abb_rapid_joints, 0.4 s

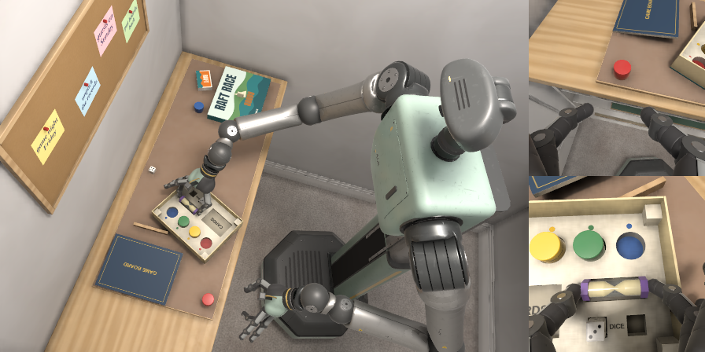R joints 26 21 -29 75 -50 -37 119, 630 -105 51, 40 39 -83, 76 -65 6, 72, tips 0 -49 145, 23 93 136, 0 41 147, -23 94 136. L joints -32 25 -8 128 -1 -48 113, 434 241 119, 71 -6 -70, -9 -100 0, 53, tips 0 36 145, 23 -102 129, 0 -34 147, -23 -103 129. Torso joints 934. Base. Camera 567 454 1408, -13 -44 -89, -99 2 14
T_ROB_R: MoveAbsJ [25.8,21.1,-29.4,75.1,-49.7,-37.3,118.8], vmax, fine, tool0;
T_ROB_R: g_MoveTo 72.5;
T_ROB_R: Set_thumb [0.0,-48.8,145.0];
T_ROB_R: Set_index [23.0,93.5,136.1];
T_ROB_R: Set_middle [0.0,41.4,146.8];
T_ROB_R: Set_ring [-23.0,93.5,136.1];
T_ROB_L: MoveAbsJ [-31.9,25.3,-8.2,128.5,-1.0,-48.4,113.1], vmax, fine, tool0;
T_ROB_L: g_MoveTo 52.6;
T_ROB_L: Set_thumb [0.0,36.1,145.1];
T_ROB_L: Set_index [23.0,-102.2,129.4];
T_ROB_L: Set_middle [0.0,-34.1,147.1];
T_ROB_L: Set_ring [-23.0,-102.7,129.2];
Set_torso [933.8];
Set_base [0.0,0.0,0.0];

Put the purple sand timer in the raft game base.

T_ROB_R: g_MoveTo 77.0;
T_ROB_R: Set_thumb [0.0,-52.3,145.0];
T_ROB_R: Set_index [23.0,93.3,136.3];
T_ROB_R: Set_middle [0.0,44.1,146.9];
T_ROB_R: Set_ring [-23.0,93.4,136.2];
T_ROB_L: g_MoveTo 52.7;
T_ROB_L: Set_thumb [0.0,36.5,145.1];
T_ROB_L: Set_index [23.0,-101.6,129.7];
T_ROB_L: Set_middle [0.0,-34.4,147.1];
T_ROB_L: Set_ring [-23.0,-102.3,129.3];
Set_base [-0.1,0.1,0.0];
